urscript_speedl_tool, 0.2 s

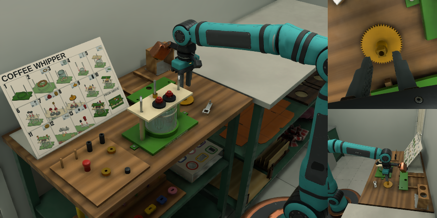R 86 768 1264, 0 100 -1, -74 -1 -67, 31. Base. Camera 847, 0 58 82, 100 0 0

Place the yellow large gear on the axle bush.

speedl(in_tool([-0.003, 0.000, 0.007, 0.00, 0.00, 0.00]), a=5)
rq_move(184)
set_base([0.000, 0.000, 0.00])
